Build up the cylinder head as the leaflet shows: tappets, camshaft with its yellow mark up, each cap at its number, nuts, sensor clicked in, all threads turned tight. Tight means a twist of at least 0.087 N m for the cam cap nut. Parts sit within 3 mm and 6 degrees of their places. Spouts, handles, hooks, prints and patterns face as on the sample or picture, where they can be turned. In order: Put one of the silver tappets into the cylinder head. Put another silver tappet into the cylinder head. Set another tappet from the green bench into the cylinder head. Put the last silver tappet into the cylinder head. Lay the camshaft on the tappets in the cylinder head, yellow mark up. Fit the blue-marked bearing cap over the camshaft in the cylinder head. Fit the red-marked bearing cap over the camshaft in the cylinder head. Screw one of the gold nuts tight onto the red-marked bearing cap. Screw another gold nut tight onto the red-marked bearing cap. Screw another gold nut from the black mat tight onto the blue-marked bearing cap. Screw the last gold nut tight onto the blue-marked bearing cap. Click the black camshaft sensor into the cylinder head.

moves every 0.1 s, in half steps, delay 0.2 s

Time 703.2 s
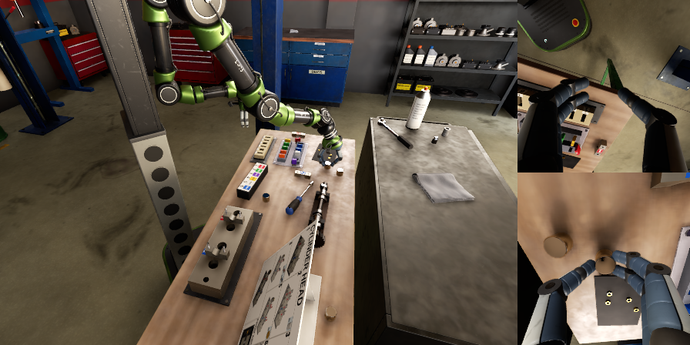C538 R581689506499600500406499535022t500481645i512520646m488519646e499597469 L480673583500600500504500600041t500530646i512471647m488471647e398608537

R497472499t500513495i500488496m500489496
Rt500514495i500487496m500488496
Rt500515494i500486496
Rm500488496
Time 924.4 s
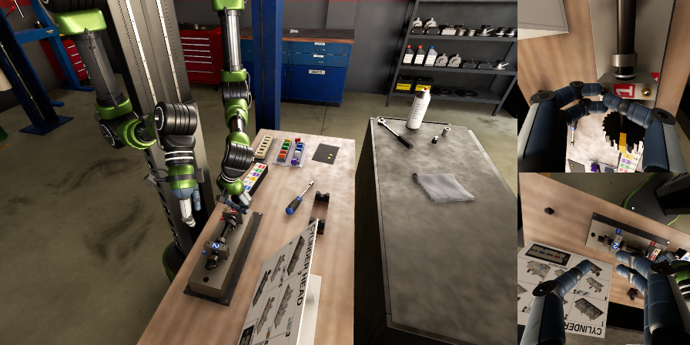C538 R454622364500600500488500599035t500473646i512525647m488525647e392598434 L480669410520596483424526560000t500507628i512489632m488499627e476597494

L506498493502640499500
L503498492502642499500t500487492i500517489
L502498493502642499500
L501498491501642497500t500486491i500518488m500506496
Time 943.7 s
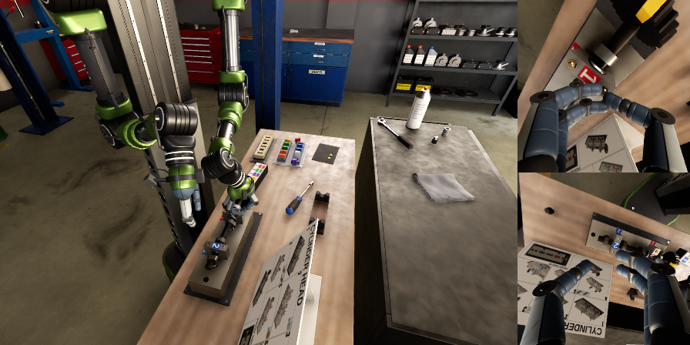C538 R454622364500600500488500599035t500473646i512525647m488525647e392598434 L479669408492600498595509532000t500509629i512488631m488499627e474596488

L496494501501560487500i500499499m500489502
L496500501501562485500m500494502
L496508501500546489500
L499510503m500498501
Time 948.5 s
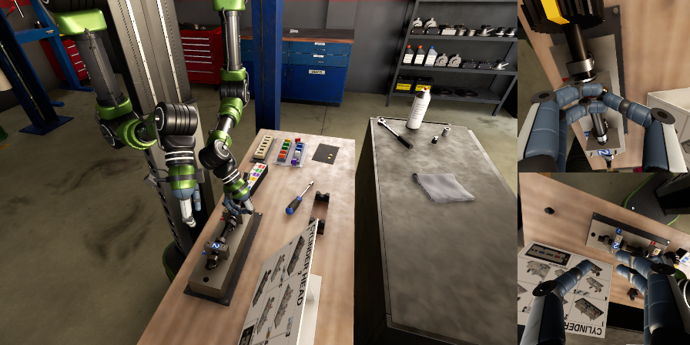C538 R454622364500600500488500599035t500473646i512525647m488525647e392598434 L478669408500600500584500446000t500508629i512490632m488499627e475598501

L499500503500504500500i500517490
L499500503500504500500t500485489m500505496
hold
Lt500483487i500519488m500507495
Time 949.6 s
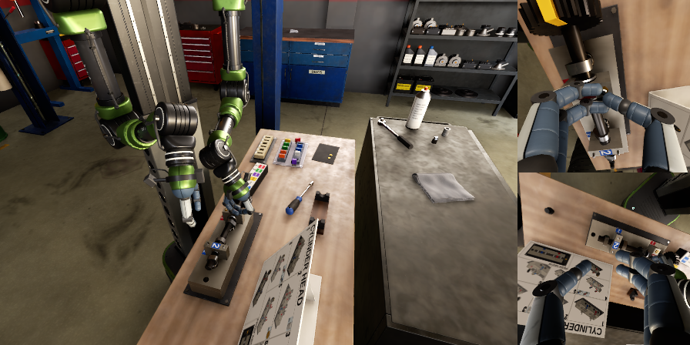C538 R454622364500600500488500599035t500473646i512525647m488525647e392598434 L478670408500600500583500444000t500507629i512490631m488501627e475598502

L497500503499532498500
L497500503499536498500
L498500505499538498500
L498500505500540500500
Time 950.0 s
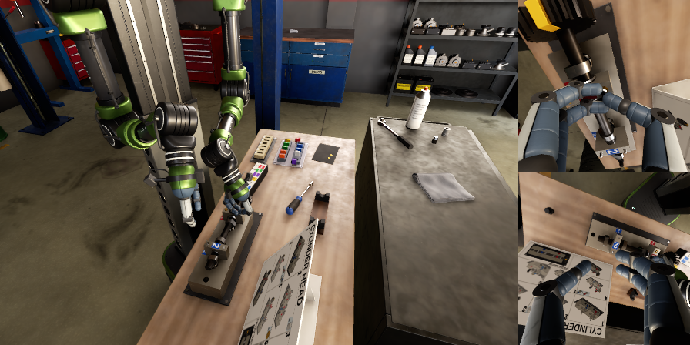C538 R454622364500600500488500599035t500473646i512525647m488525647e392598434 L478670408500600500574500433000t500507629i512490632m488501627e475598504

L498500505500540500500
L498500505500540500500i500521486
L498500505500538500500
L498500505500538500500
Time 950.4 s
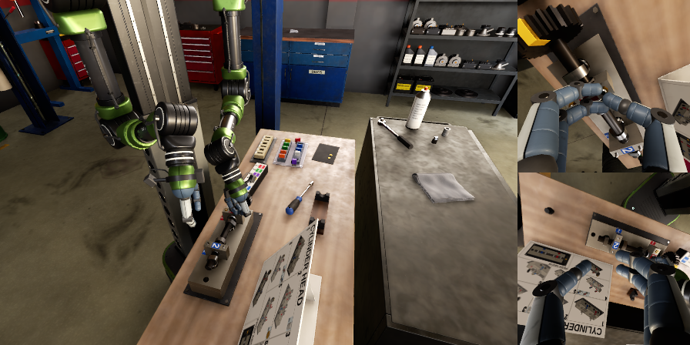C538 R454622364500600500488500599035t500473646i512525647m488525647e392598434 L478670408500600500558500419000t500507629i512490632m488501627e476598507

L498500505500540500500
L498500505498538501500
L500500504498528501500
hold
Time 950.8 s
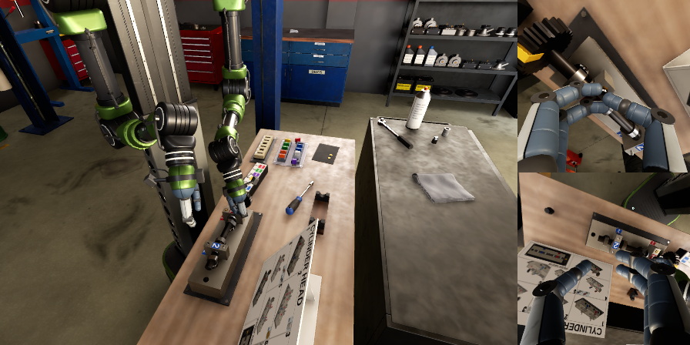C538 R454622364500600500488500599035t500473646i512525647m488525647e392598434 L478669409500600500540500408000t500507629i512489632m488501627e476598509

L499500503
hold
hold
hold
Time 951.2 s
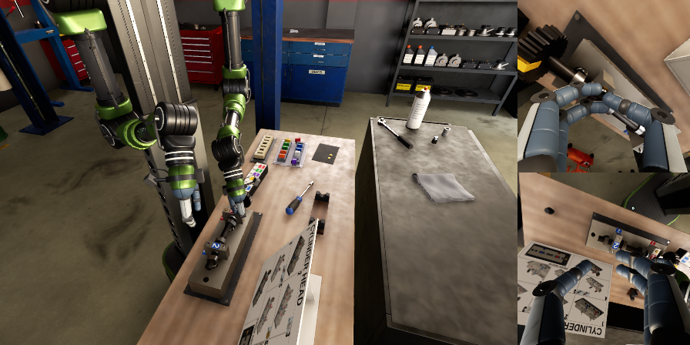C538 R454622364500600500488500599035t500473646i512525647m488525647e392598434 L478669409500600500534500406000t500507629i512489632m488501627e476598510

L499498503t500490494i500512493m500504497
Lt500501500i500501500m500501500
L499494503t500502500i500499500m500498500
L499492503t500503500i500497500m500497500
L499490503t500505500i500494500m500493500
Lt500506500i500495499m500488502
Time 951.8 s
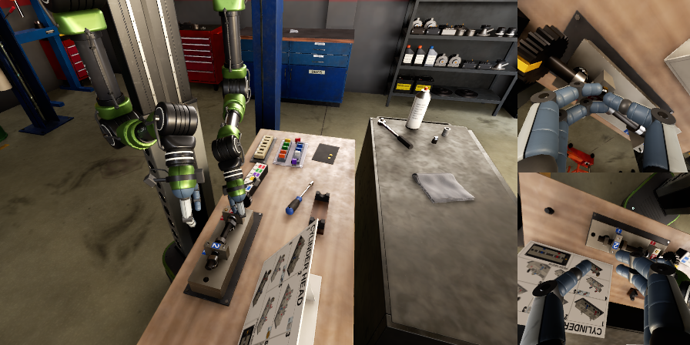C538 R454622364500600500488500599035t500473646i512525647m488525647e392598434 L478669409500600500534500406000t500509629i512489632m488500628e476598511

Li500497499m500488503
Lt500503500i500500499
hold
Lm500498501
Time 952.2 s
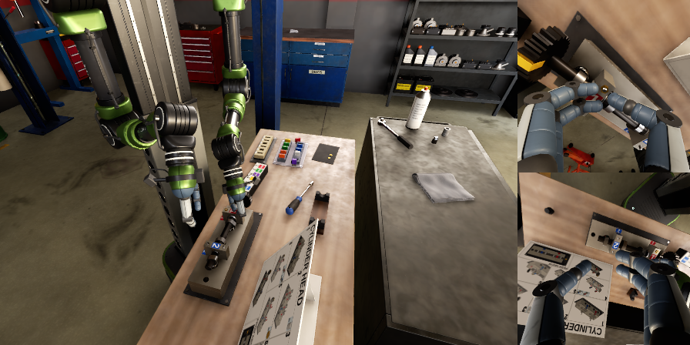C538 R454622364500600500488500599035t500473646i512525647m488525647e392598434 L478668409500600500534500406011t500515629i512484631m488489629e476598511

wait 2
R483512489500506500500 L501476502t500502500i500499499m500498500
R465526475500512500500 L504456500500494500500
R438548455500522500500 L529448493500470500500i500499500
R418564437500530500500 L557458487502442499500
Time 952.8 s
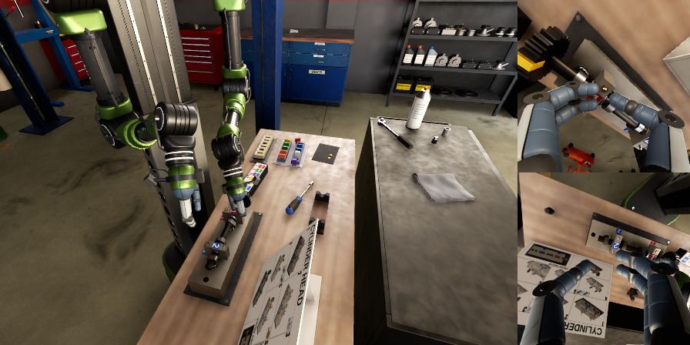C538 R453623363500600500491500600035t500473646i512525647m488525647e391598435 L478666409500600500534500406015t500517629i512485630m488485630e476598511

R402576424500536500500 L579474478500420500500
R395584416498538501500 L587490475499412498500
R390588414498540501500 L578498479499422498500
R387588413498540501500 L560500483499438498500
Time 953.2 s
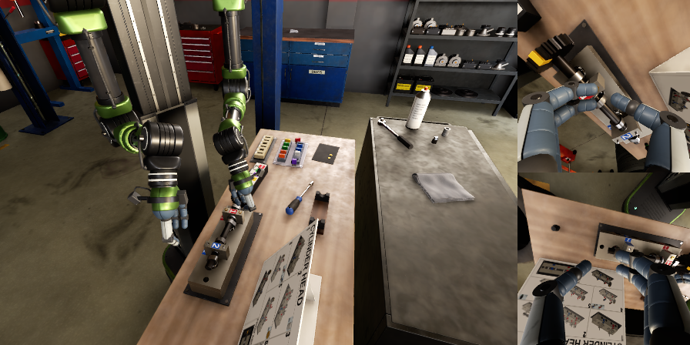C538 R441633353500600501505499600035t500473646i512525647m488525647e391598436 L486661407499600500560501420016t500517629i512484631m488484630e476598506

R391584416498540501500 L538500492499462498500
R397578422498538501500 L519500499501480497500
R414566437498532501500
R434548450498524501500
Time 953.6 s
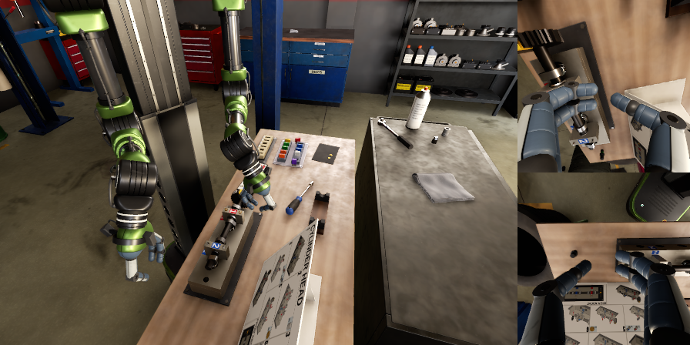C538 R424647339501600501527499596035t500473646i512525647m488525647e393598433 L496661404500600500583500444016t500517629i512484631m488484630e476598500

R459530471
L499500503
hold
hold
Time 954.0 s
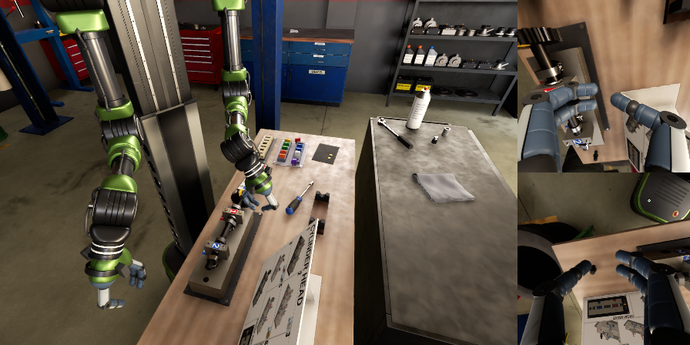C538 R414655331501600501539499592035t500473646i512525647m488525647e394598429 L496661404500600500584500445016t500517629i512484631m488484630e476598500

hold
hold
hold
hold
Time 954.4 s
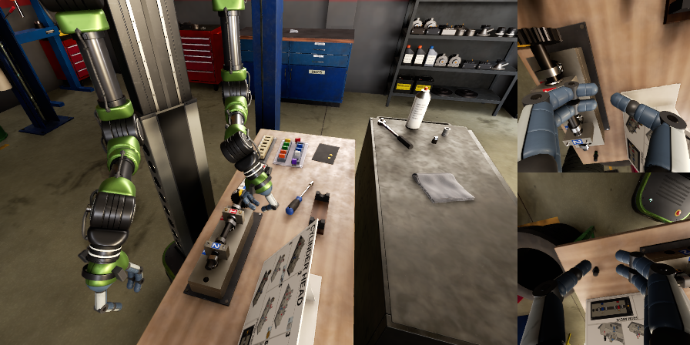C538 R414655330500600500539499592035t500473646i512525647m488525647e394598429 L496661404500600500584500445016t500517629i512484631m488484630e476598500

R501498502
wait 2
R501502502 L501504502
R501516502e501518497 L501516502e500518500
R501532502e500536500 L501534502e500536500
R501546502e500550500 L499546503e500550500
R501544502e500550500 L499544503e500550500
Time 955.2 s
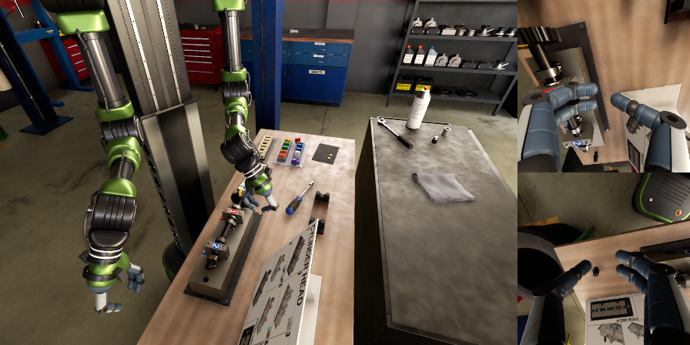C538 R414658330500600500539500592035t500473646i512525647m488525647e394600429 L496664404500600500584500445016t500517629i512484631m488484630e476600500

R499532503e500536500 L499532503e500536500
hold
hold
hold
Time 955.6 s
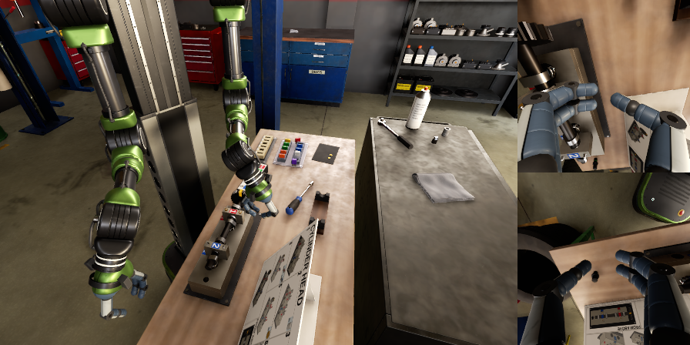C538 R414663330500600500539499592035t500473646i512525647m488525647e394606429 L496669404500600500584500445016t500517629i512484631m488484630e476606500

hold
L509500514498482501500
L518498525498462501500
L532498544500432500500
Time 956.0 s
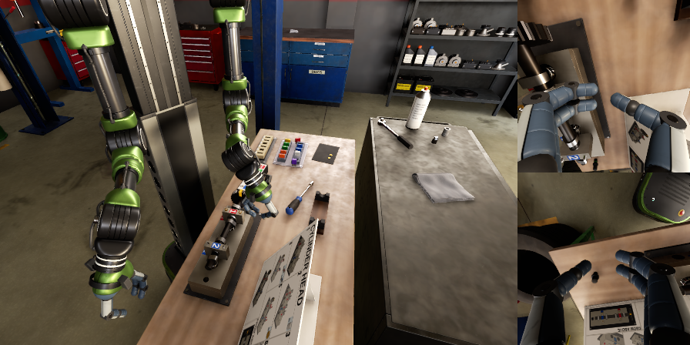C538 R414663330500600500539499592035t500473646i512525647m488525647e394607429 L497670405500600500586500449016t500517629i512484631m488484630e476606500

L543496556500410500500
L552494568500392500500
L556494573500384500500
L559494576502378499500
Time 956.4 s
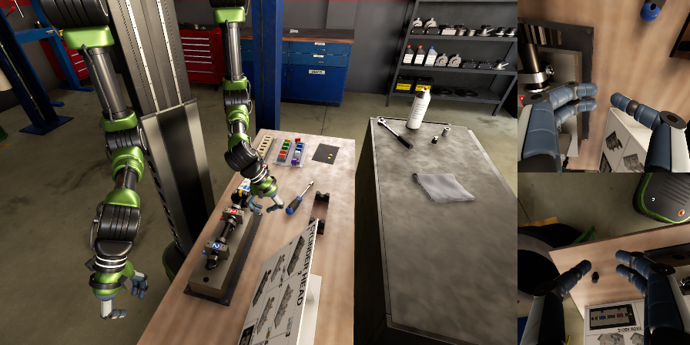C538 R414663330500600500539499592035t500473646i512525647m488525647e394607429 L503669414499600500600501495016t500517629i512484631m488484630e476606501

L558494572500378500500
L553498559495378504500
L549502543486380509500
L558506523476384511500
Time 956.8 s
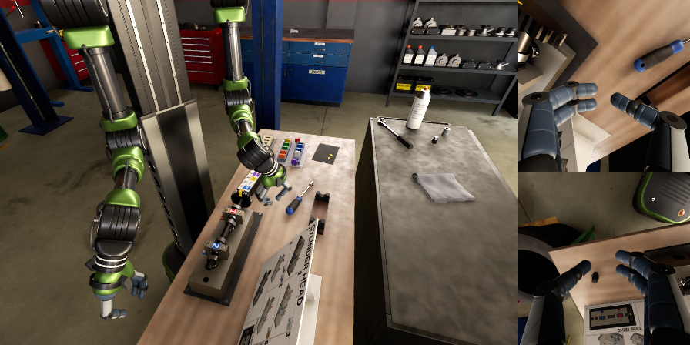C538 R414663330500600500539499592035t500473646i512525647m488525647e394607429 L511669423499600498586502551016t500517629i512484631m488484630e477606500

L572506509467388508500
L588506505464388505500
L601504513465386503500
L611502528467382502500
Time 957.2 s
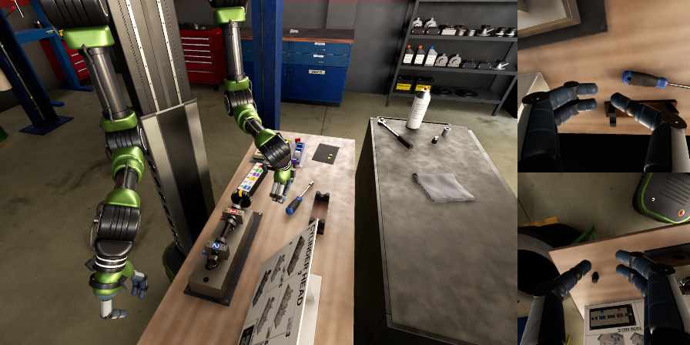C538 R414663330500600500539499592035t500473646i512525647m488525647e394607429 L521670425500598481540517590016t500517629i512484631m488484630e479606499

L616502546471378503500
L617502565475376503500
L616504580479374506500
L610504597481372507500
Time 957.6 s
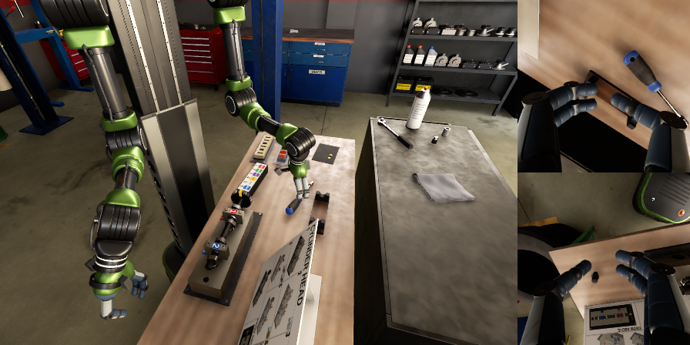C538 R414663330500600500539499592035t500473646i512525647m488525647e394607429 L539670431515594470477533591016t500517629i512484631m488484630e481606499

L600506611485372510500
L588508623490370512500
L574510632491370516500
L557512637495372519500
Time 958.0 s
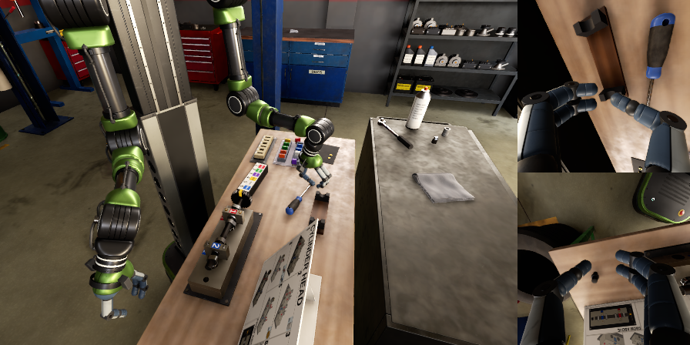C538 R414663330500600500539499592035t500473646i512525647m488525647e394607429 L558671450531593479418537544016t500517629i512484631m488484630e483606501

L540512637494374524500
L519514634496376529500
L504512627496378534500
L487512616497380537500
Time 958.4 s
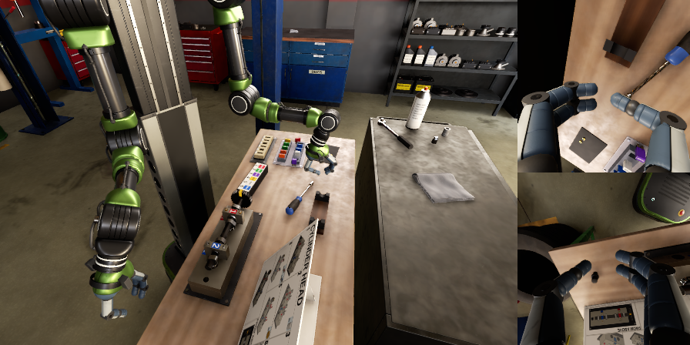C538 R414663330500600500539500592035t500473646i512525647m488525647e394607429 L564673469528596495405527487016t500517629i512484631m488484630e484606503

L478510605496384540500
L486512587490382536500
L502512572487378527500
L525518565489376515500
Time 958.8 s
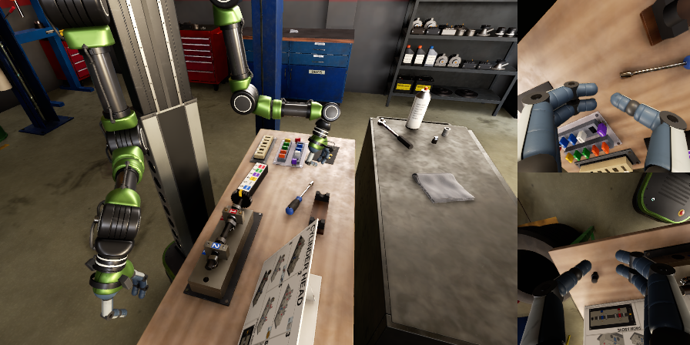C538 R414663330500600500539500592035t500473646i512525647m488525647e394607429 L561676488505600503435506424016t500517629i512484631m488484630e485606506

L541522568494374507500
L551526572497376503500
L555528577500376500500
L556528579500376500500
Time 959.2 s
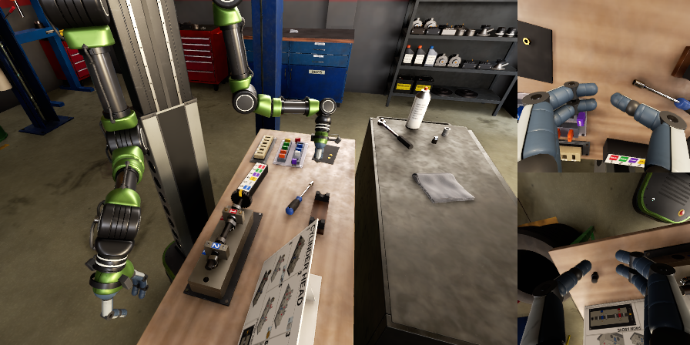C538 R414663331500600500539500592035t500473646i512525647m488525647e394607429 L567680498499600500498500400016t500517629i512484631m488484630e484606507

L558528578501376497500
L558528578501378497500
L559528576501378497500
L556528575501382497500
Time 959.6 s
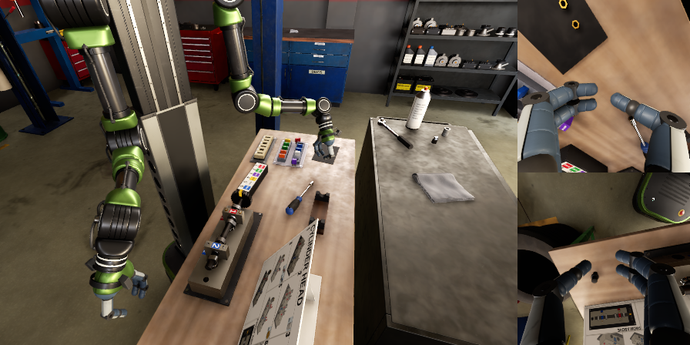C538 R414663331500600500539500592035t500473646i512525647m488525647e394607429 L575684509498600499554500416016t500517629i512484631m488484630e484606508

L555526571501388497500
L546522559503406497500
L537516546503428497500
L523510527503456497500
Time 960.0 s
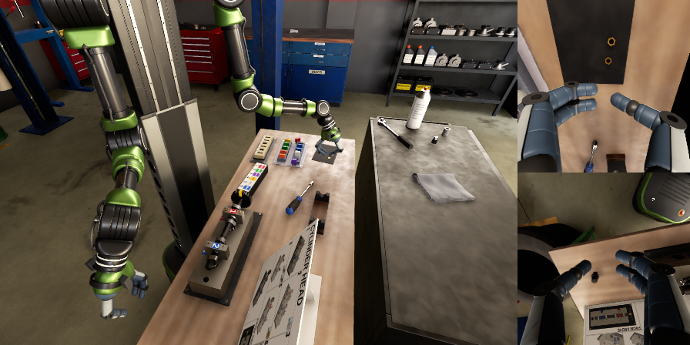C538 R414663331500600500539500592035t500473646i512525647m488525647e394607429 L584689522499600499595501468016t500517629i512484631m488484630e488606509

hold
hold
hold
L498498501
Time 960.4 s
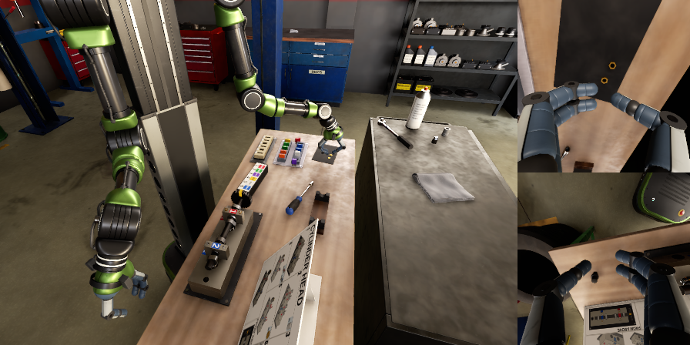C538 R414663331500600500539500592035t500473646i512525647m488525647e394607429 L587690524500600499598500482016t500517629i512484631m488484630e490606510

L498498501500500500500
hold
L498502501500502500500
L496520501500512500500
L494538502500522500500
L494544500500520500500
